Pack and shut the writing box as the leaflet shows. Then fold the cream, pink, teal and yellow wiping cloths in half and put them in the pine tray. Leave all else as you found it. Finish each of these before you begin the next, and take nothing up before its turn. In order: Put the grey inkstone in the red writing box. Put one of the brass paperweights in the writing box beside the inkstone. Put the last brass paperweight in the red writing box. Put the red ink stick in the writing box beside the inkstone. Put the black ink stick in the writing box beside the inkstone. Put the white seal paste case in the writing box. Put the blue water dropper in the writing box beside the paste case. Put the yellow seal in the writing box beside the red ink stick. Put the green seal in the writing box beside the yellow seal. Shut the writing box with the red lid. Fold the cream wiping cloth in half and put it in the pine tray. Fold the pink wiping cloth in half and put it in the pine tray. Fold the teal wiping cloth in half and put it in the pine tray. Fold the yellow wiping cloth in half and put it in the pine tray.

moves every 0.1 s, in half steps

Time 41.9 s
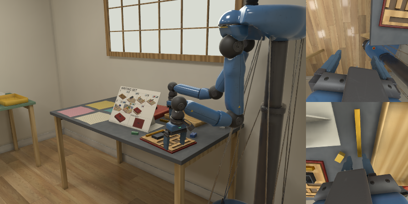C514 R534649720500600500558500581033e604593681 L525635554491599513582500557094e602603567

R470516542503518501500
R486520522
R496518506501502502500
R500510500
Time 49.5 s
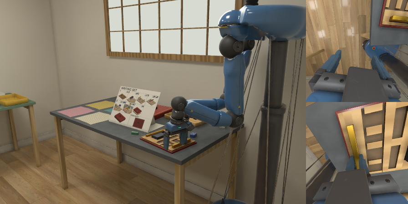C514 R544657616501600500435500576016e617599648 L525635554491599513582499557094e602603567

R500502500
R500502500
R500502500
R500504500
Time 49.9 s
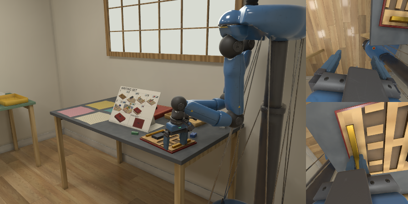C514 R544658616501600500435500576016e617599648 L525635554491599513582499557094e602603567

hold
R500502500500500500500
hold
R500498500
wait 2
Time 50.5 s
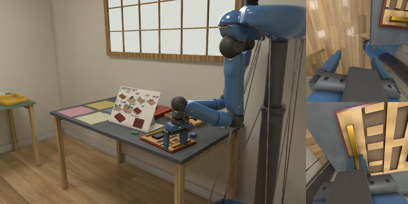C514 R544658616500600500435500576016e617600649 L525635554491599513582499557094e602603567

hold
hold
hold
R500500500500500500510
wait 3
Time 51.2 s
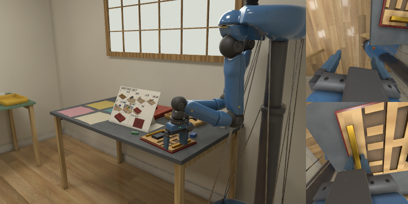C514 R544658616500600500435500576026e617600649 L525635554491599513582500557094e602603567

hold
hold
R502490499
R503480501500500500514
R502466506500502500500
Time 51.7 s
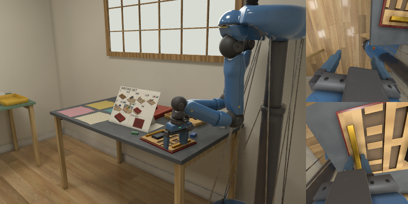C514 R544656616500600500435500576026e617600649 L525635554491599513582499557094e602603567

R503456514500504500500
R506464528500514500500
R509480537502524499500
R508488542502526499500
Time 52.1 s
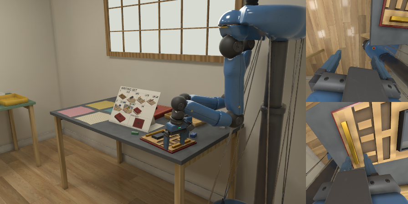C514 R545649622500600500443500582040e619600651 L525635554491599513582499557094e602603567

R508492540500524500500
R506496528500518500500
R504498518500510500500
hold
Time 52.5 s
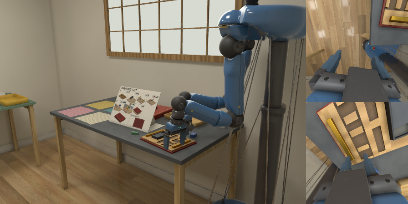C514 R546648628500600500455500589040e622601653 L525635554491599513582499557094e602603567

R501498502
hold
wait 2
R501500504 B500501501
R501500508500502500500 B499502503
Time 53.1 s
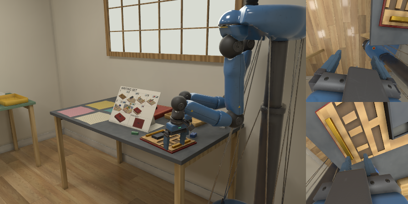C514 R547647629500600500455500589040e622601653 L525635554491599513582500557094e602603566

R502500512 B498503505
R503500516500502500500 B498505506
R505500521500504500500 B497506508
R505500528502504499500 B497508510
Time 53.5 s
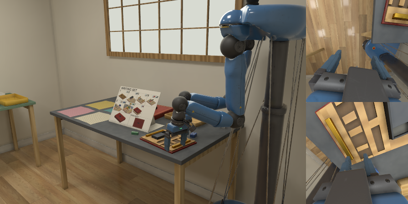C514 R547648629500600500455500589040e622602652 L526635550491599513581500559094e603603564

R507500534502504499500 B496509511
R505498536500506500500 B496510513
R506498540500506500500 B495510515
R509500543500506500500 B495511516
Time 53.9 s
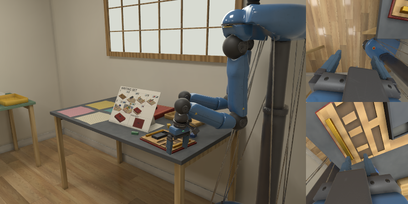C514 R546647628500600500455500589040e622602649 L527635541491599513579499562094e604603558

R509500547500506500500 B494512516
R509500549500506500500 B494513517
R509500551502508499500 B494514519
R509500553502508500500 B494515520
